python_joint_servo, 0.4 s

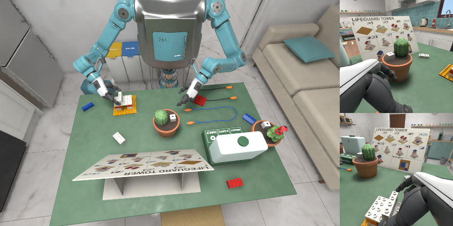R joints 11 41 11 113 75 -75 19, 453 -285 87, -6 61 -79, 99 11 1, 52, tips 17 1 125, 16 93 126, 6 43 68. L joints 43 34 -42 118 48 -65 60, 476 41 98, -11 -61 -79, -98 17 0, 46, tips 15 -5 124, 15 -89 125, 6 -43 74. Torso joints 317. Base. Camera 970 -33 756, -52 3 -85, 3 100 1
right.servo_j([0.193, 0.720, 0.192, 1.969, 1.312, -1.315, 0.323])
right.gripper.move(0.052)
right.move_thumb(0.017, 0.001, 0.125)
right.move_index(0.016, 0.093, 0.126)
right.move_middle(0.006, 0.043, 0.068)
left.servo_j([0.752, 0.593, -0.741, 2.053, 0.835, -1.126, 1.042])
left.gripper.move(0.046)
left.move_thumb(0.015, -0.005, 0.124)
left.move_index(0.015, -0.089, 0.125)
left.move_middle(0.006, -0.043, 0.074)
torso.move(0.317)
base.move(0.000, 0.000, 0.000)

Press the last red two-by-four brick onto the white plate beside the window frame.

right.servo_j([0.231, 0.748, 0.200, 1.995, 1.332, -1.351, 0.377])
right.gripper.move(0.053)
right.move_thumb(0.016, 0.000, 0.125)
right.move_index(0.015, 0.093, 0.126)
right.move_middle(0.006, 0.044, 0.074)
left.servo_j([0.752, 0.593, -0.741, 2.052, 0.834, -1.126, 1.042])
left.move_middle(0.006, -0.044, 0.074)
